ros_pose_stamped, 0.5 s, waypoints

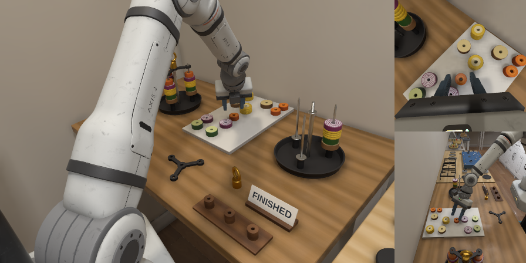R 604 419 925, 27 42 -87, 85 -53 0, 45. Base. Camera 72 -319 1393, 39 76 -52, 85 -52 -11
pose: {position: {x: 0.6042, y: 0.4193, z: 0.9254}, orientation: {x: -0.845, y: -0.468, z: -0.226, w: 0.124}}
gripper: {position: 0.0448}
base: {forward: 0.0000, left: 0.0000, turn_left: 0.000}

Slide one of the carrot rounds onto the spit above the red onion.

pose: {position: {x: 0.6047, y: 0.4196, z: 0.8920}, orientation: {x: -0.845, y: -0.468, z: -0.225, w: 0.123}}
gripper: {position: 0.0368}
base: {forward: 0.0002, left: 0.0000, turn_left: 0.000}
